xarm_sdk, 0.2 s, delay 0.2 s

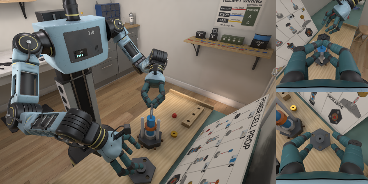R 614 -207 105, 45 48 -75, 73 -68 0, 52, tips 19 -34 131, 19 34 131, -19 34 131, -19 -34 131. L 549 -25 184, 42 -75 -51, -87 -48 -1, 0, tips 19 8 129, 19 -6 129, -19 -12 131, -19 12 130. Base. Camera 814 -416 553, -54 63 -56, 76 65 -1
right.set_servo_cartesian([614.2, -207.2, 105.1, 179.8, -41.1, 47.0])
right.set_gripper_position(397)
right.move_thumb(18.6, -34.3, 130.7)
right.move_index(18.6, 34.0, 131.1)
right.move_middle(-18.6, 33.7, 131.2)
right.move_ring(-18.6, -34.2, 131.1)
left.set_servo_cartesian([549.3, -25.4, 184.5, -179.3, -59.1, -61.6])
left.set_gripper_position(0)
left.move_thumb(18.6, 7.7, 129.1)
left.move_index(18.6, -6.5, 128.5)
left.move_middle(-18.6, -12.0, 130.6)
left.move_ring(-18.6, 11.8, 130.4)
base.move(0.0, 0.0, 0.0)

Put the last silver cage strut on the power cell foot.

right.set_servo_cartesian([614.3, -207.3, 105.0, 179.7, -41.1, 47.0])
right.set_gripper_position(394)
right.move_thumb(18.6, -34.4, 131.2)
right.move_index(18.6, 33.6, 131.5)
right.move_middle(-18.6, 33.8, 131.4)
right.move_ring(-18.6, -33.8, 131.5)
left.set_servo_cartesian([550.7, -24.9, 177.0, -179.3, -59.1, -61.6])
left.set_gripper_position(3)
left.move_thumb(18.6, 6.9, 128.8)
left.move_index(18.6, -4.8, 127.8)
left.move_middle(-18.6, -3.9, 127.5)
left.move_ring(-18.6, 4.0, 127.4)
base.move(-0.1, 0.1, 0.0)
